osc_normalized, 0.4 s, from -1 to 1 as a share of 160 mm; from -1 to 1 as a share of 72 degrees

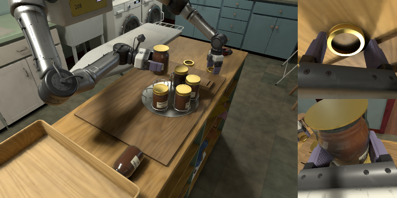R 438 30 231, 90 42 -15, 42 -91 0, 72. L 554 478 22, 1 -3 -100, 70 -71 3, 76. Base. Camera 837 -653 658, -43 65 -62, 83 56 0

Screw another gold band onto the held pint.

[0.000, 0.000, 0.000, 0.000, 0.000, 0.000, -0.25, 0.001, 0.000, 0.002, 0.004, -0.002, -0.003, -0.21, 0.000, 0.000, 0.000]
